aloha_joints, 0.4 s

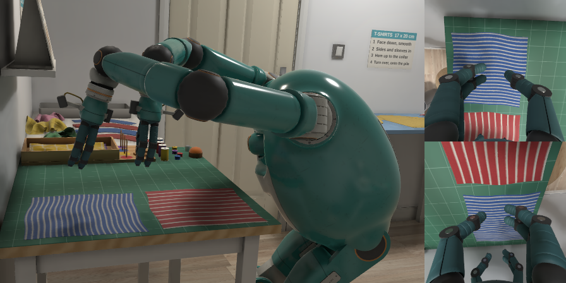R joints 144 13 -87 66 109 -81 -23, 472 200 128, 13 6 -99, -26 96 2, 31, tips 0 -24 146, 12 24 147, -12 23 147. L joints 118 71 -71 95 -96 90 -24, 616 237 128, 30 9 -95, 25 -97 -1, 31, tips 0 25 145, 12 -24 147, -12 -23 147. Torso joints 351. Base. Camera 383 1258 412, -7 -97 -22, -100 6 6
[2.055, 1.231, -1.244, 1.664, -1.675, 1.564, -0.419, 0.25, 0.000, 0.025, 0.145, 0.012, -0.024, 0.147, -0.012, -0.023, 0.147, 2.510, 0.224, -1.525, 1.145, 1.897, -1.420, -0.404, 0.24, 0.000, -0.024, 0.146, 0.012, 0.024, 0.147, -0.012, 0.023, 0.147, 0.351, 0.000, 0.000, 0.000]

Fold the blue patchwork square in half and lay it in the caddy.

[2.056, 1.230, -1.244, 1.665, -1.676, 1.565, -0.417, 0.25, 0.000, 0.025, 0.145, 0.012, -0.023, 0.147, -0.012, -0.023, 0.147, 2.510, 0.226, -1.525, 1.148, 1.897, -1.419, -0.403, 0.25, 0.000, -0.025, 0.146, 0.012, 0.024, 0.147, -0.012, 0.024, 0.147, 0.351, -0.006, 0.016, 0.004]
